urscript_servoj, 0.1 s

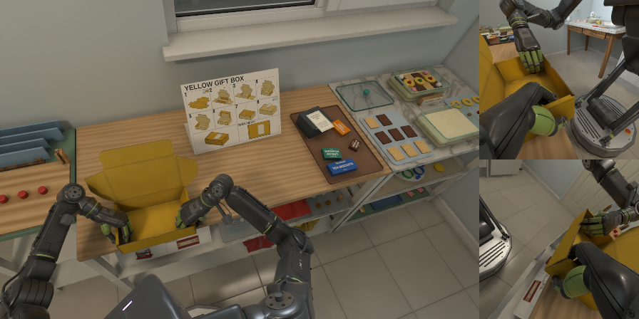R joints 36 33 -39 98 78 -84 -54, 424 -110 29, 1 1 -100, -9 100 0, 25, tips 16 39 121, 20 79 125, 4 78 125, -13 76 121, -28 86 109. L joints 53 22 -48 56 98 -106 -59, 431 138 37, -56 2 -83, 13 99 -7, 3, tips 16 -38 124, 24 -57 126, 3 -55 125, -12 -53 121, -27 -53 110. Torso joints 391. Base. Camera 41 -79 980, 53 -24 -82, -32 -95 7
servoj([0.6337, 0.5723, -0.6872, 1.7056, 1.3621, -1.4582, -0.9435]) # right
rq_move(189) # right
set_thumb([0.016, 0.039, 0.121]) # right
set_index([0.020, 0.079, 0.125]) # right
set_middle([0.004, 0.078, 0.125]) # right
set_ring([-0.013, 0.076, 0.121]) # right
set_little([-0.028, 0.086, 0.109]) # right
servoj([0.9265, 0.3888, -0.8398, 0.9713, 1.7077, -1.8489, -1.0308]) # left
rq_move(246) # left
set_thumb([0.016, -0.038, 0.124]) # left
set_index([0.024, -0.057, 0.126]) # left
set_middle([0.003, -0.055, 0.125]) # left
set_ring([-0.012, -0.053, 0.121]) # left
set_little([-0.027, -0.053, 0.110]) # left
set_torso([0.391])
set_base([0.000, 0.000, 0.0000])

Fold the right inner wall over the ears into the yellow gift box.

servoj([0.6328, 0.5765, -0.6865, 1.7019, 1.3633, -1.4621, -0.9494]) # right
rq_move(231) # right
set_thumb([0.017, 0.049, 0.117]) # right
set_index([0.020, 0.064, 0.123]) # right
set_middle([0.004, 0.073, 0.124]) # right
set_ring([-0.013, 0.074, 0.121]) # right
servoj([0.9390, 0.3541, -0.8562, 0.8663, 1.7135, -1.8885, -1.0420]) # left
rq_move(255) # left
set_thumb([0.019, -0.069, 0.110]) # left
set_index([0.020, -0.037, 0.117]) # left
set_middle([0.004, -0.049, 0.122]) # left
set_ring([-0.012, -0.050, 0.120]) # left
set_base([0.000, 0.000, 0.0002])
